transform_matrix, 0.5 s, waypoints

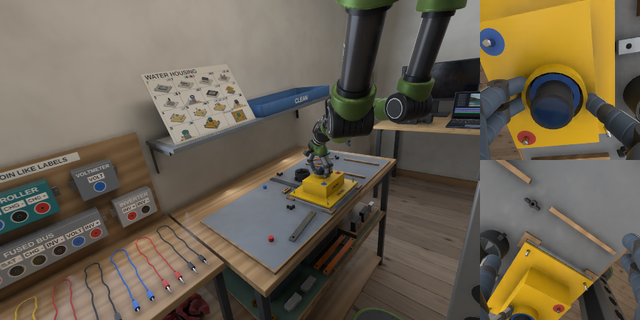R 489 -413 179, 0 1 -100, -76 -65 -1, 126, tips 0 -72 146, 12 71 147, -12 72 147. L 449 -205 113, -5 1 -100, 97 -26 -5, 56, tips 0 32 143, 12 -41 147, -12 -41 146. Base. Camera -73 655 586, 74 -58 -35, -65 -74 -16
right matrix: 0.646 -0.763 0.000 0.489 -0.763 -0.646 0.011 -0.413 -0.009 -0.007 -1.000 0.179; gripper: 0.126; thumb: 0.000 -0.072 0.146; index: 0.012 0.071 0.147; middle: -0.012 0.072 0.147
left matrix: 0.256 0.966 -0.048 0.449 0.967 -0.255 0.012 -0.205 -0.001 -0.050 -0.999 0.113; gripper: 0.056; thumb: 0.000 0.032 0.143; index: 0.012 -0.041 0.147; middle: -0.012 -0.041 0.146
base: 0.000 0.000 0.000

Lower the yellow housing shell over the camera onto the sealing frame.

right gripper: 0.106; thumb: 0.000 -0.062 0.145; index: 0.012 0.059 0.146; middle: -0.012 0.060 0.147
left matrix: 0.256 0.966 -0.049 0.448 0.967 -0.255 0.012 -0.205 -0.001 -0.051 -0.999 0.114; gripper: 0.057; thumb: 0.000 0.034 0.143; index: 0.012 -0.042 0.147; middle: -0.012 -0.043 0.146
